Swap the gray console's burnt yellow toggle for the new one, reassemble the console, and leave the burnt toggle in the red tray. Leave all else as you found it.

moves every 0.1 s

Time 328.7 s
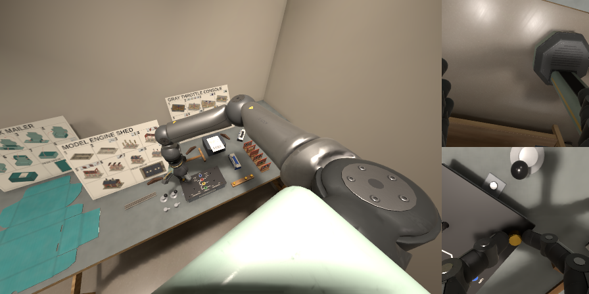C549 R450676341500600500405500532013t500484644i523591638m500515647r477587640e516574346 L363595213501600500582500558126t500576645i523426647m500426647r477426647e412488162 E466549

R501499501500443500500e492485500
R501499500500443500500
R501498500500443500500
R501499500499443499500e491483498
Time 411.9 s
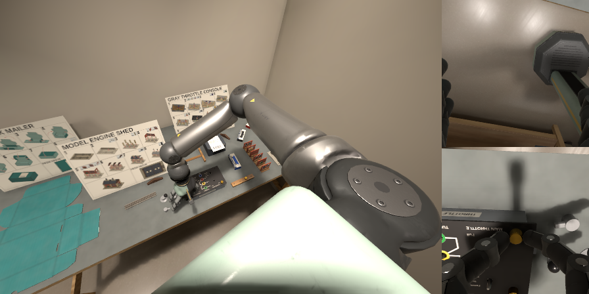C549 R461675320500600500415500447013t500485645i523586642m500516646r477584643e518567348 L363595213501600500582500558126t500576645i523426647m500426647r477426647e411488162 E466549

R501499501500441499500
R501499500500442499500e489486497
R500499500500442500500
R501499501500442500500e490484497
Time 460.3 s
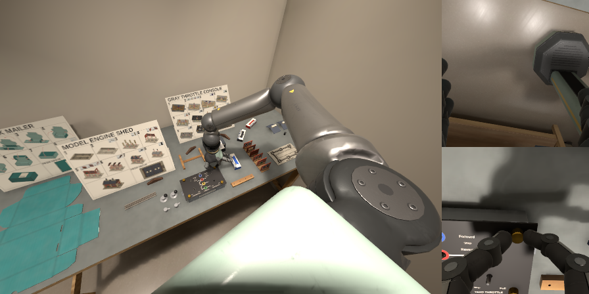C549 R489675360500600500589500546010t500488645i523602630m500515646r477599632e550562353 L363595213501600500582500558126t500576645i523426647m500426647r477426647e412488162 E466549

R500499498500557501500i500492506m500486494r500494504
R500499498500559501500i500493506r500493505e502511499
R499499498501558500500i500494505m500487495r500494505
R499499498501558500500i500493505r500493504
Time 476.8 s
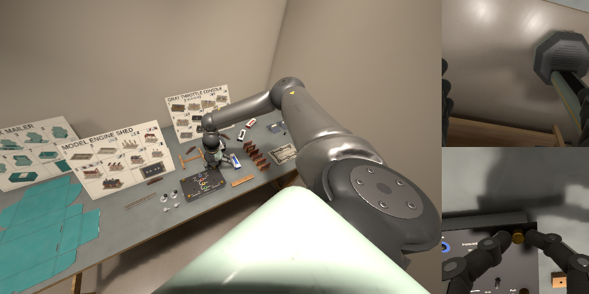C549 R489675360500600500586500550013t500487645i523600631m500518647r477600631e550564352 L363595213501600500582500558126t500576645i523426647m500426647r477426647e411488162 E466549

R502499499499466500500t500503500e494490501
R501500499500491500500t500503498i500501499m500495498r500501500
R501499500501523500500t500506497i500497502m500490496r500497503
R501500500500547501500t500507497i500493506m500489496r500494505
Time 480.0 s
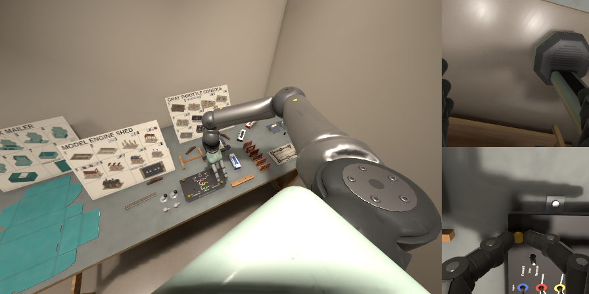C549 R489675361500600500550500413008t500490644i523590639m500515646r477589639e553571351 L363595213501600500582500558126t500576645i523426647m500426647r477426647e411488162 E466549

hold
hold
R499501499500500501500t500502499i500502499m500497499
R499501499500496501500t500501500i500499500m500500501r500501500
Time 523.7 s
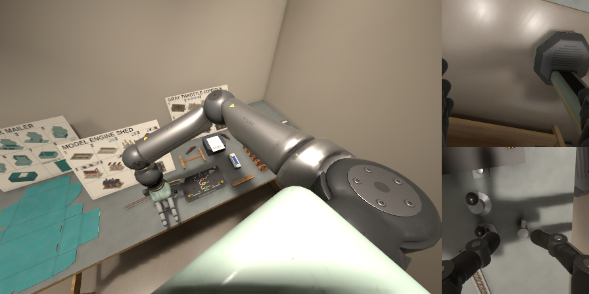C549 R440668312500600500538500407031t500475645i523602629m500523646r477603629e498568338 L363595213501600500582500558126t500576645i523426647m500426647r477426647e412488162 E466549

R485523485500498501500
R495523494
R501514499
hold
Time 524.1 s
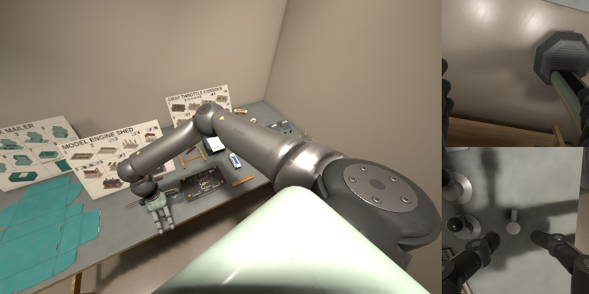C549 R434678306501600500540500408031t500475645i523602629m500523646r477603629e493574333 L364595213501600500582500558126t500576645i523426647m500426647r477426647e412488162 E466549

hold
hold
R500506500
R501513500
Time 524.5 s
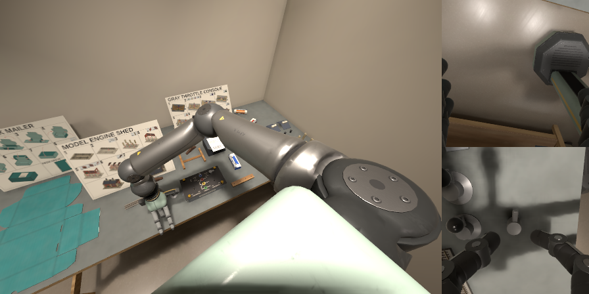C549 R434679306500600500540500408031t500475645i523602629m500523646r477603629e493574333 L363595213501600500582500558126t500576645i523426647m500426647r477426647e412488162 E466549

R502515500
R502512501
R502507500
hold
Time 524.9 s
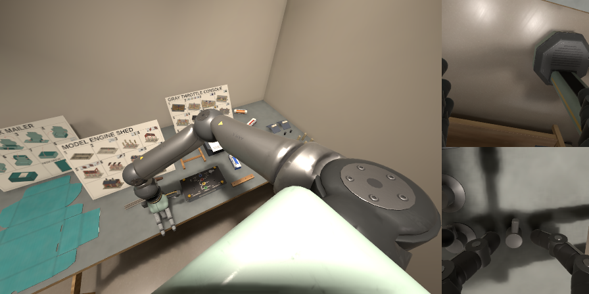C549 R434685306500600500540500408031t500475645i523602629m500523646r477603629e493578332 L363595213501600500582500558126t500576645i523426647m500426647r477426647e412488162 E466549

hold
Rt500502500m500499500
R501499500t500505500m500495500
Rt500505500
Rt500505500m500495500
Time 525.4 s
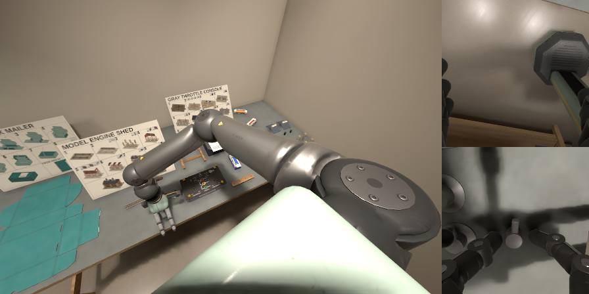C549 R434685306500600500540500408026t500477645i523602629m500521646r477603629e493578332 L363595213501600500582500558126t500576645i523426647m500426647r477426647e412488162 E466549

Rt500505500m500495500
Rt500505500m500495500
Rt500505500m500495500
Rt500505500m500495500
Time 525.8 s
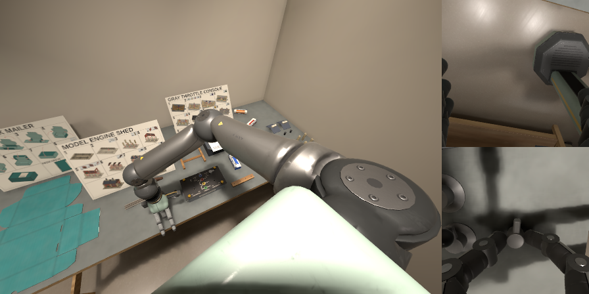C549 R434685306500600500540500408015t500483645i523602629m500516647r477603629e493578332 L363595213501600500582500558126t500576645i523426647m500426647r477426647e412488162 E466549

Rt500503499m500495498
Rt500507497i500497502m500488495r500497502
Rt500512494i500494505m500481491r500494505
Ri500494505r500493505
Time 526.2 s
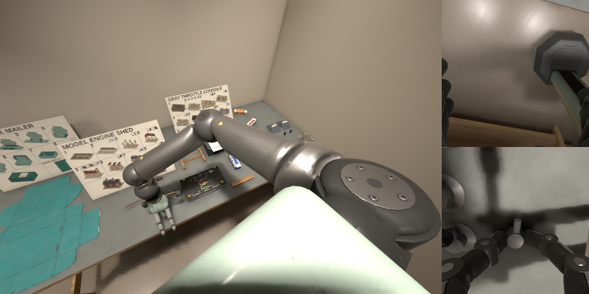C549 R434685306500600500540500408013t500484645i523600632m500514646r477600632e493578332 L363595213501600500582500558126t500576645i523426647m500426647r477426647e412488162 E466549

Rt500513495i500494505m500481492r500494505
Ri500494505r500494505
Ri500493505r500493505
Ri500493505
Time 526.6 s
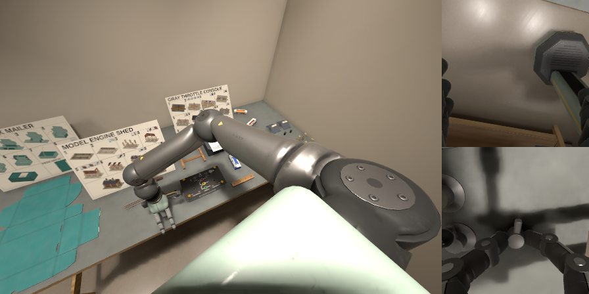C549 R434685306500600500540500408012t500485645i523594636m500514646r477594636e493578332 L363595213501600500582500558126t500576645i523426647m500426647r477426647e412488162 E466549

Rm500480491r500494504
R501497500i500496503r500494504
R501485500e499489502
R502472501i500499500e501480506
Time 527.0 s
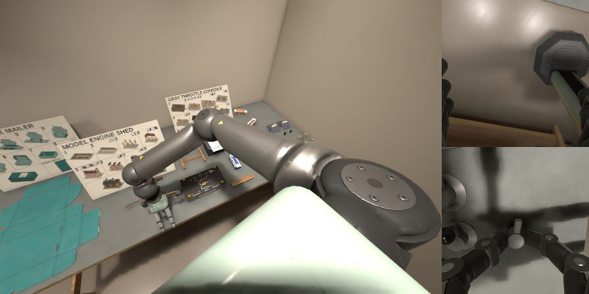C549 R434684306500600500540500408012t500485645i523588641m500514646r477587641e493576332 L363595213501600500582500558126t500576645i523426647m500426647r477426647e412488162 E466549

R506464505500499500500i500501499r500499500
R512463512500498500500
R521472525499496500500
R529486535499495499500r500497501
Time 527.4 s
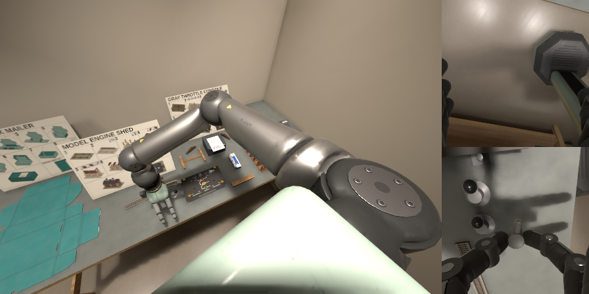C549 R439668313500600500543500410012t500485645i523584643m500514646r477584642e500566339 L364595213501600500582499558126t500576645i523426647m500426647r477426647e412488162 E466549

R532495541499494499500
R533498541498493499500r500496502
R533499541499493499500r500496502
R531500538499494499500
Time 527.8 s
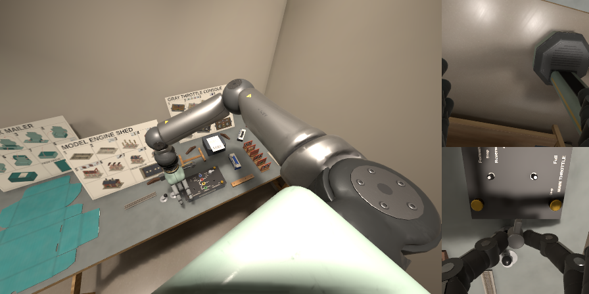C549 R452666330501600498552498414012t500485645i523584643m500514646r477580644e515562347 L363595213501600500582500558126t500576645i523426647m500426647r477426647e412488162 E466549

R526502531499495499500
R519503522500497499500e513496504
R510502512
R503501503500499500500
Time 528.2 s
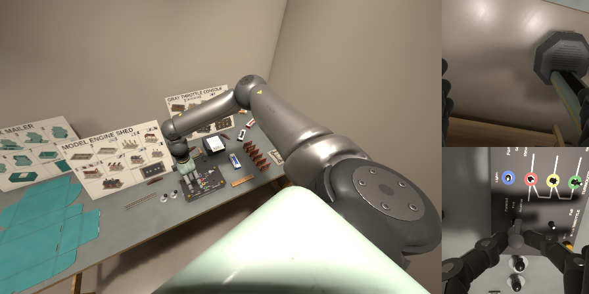C549 R460668341502600498556497417012t500485645i523584643m500514646r477578645e522561349 L363595213501600500582500558126t500576645i523426647m500426647r477426647e411488162 E466549

R501500499
hold
R501500499
R502505500500499500500
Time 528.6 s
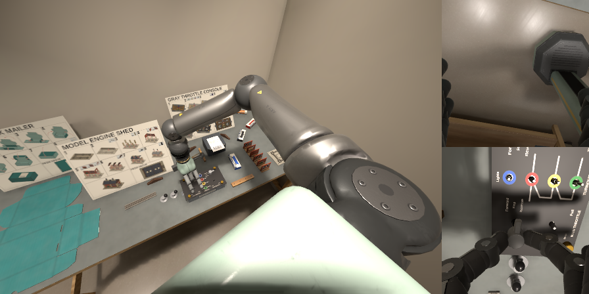C549 R460668341502600497556497418012t500485645i523584643m500514646r477578645e522561349 L363595213501600500582499558126t500576645i523426647m500426647r477426647e412488162 E466549

R502510500500498500500
R502511500
R502508500
R501504499
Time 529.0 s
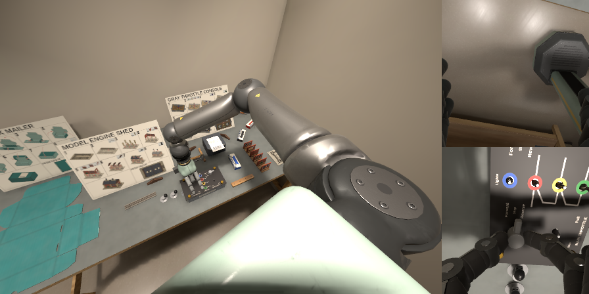C549 R460672341502600497558496418012t500485645i523584643m500514646r477578645e521564349 L363595213501600500582500558126t500576645i523426647m500426647r477426647e412488162 E466549

R501501499
hold
hold
R501501500501500501500
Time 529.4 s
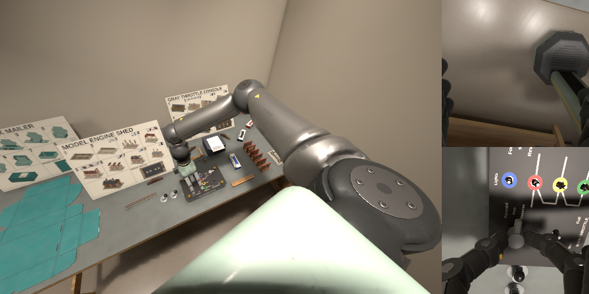C549 R460673341502600497558497418012t500485645i523584643m500514646r477578645e521564349 L363595213501600500582500558126t500576645i523426647m500426647r477426647e412488162 E466549

R501504500502500502500
R502505499
R502504499502500501500
R502503500
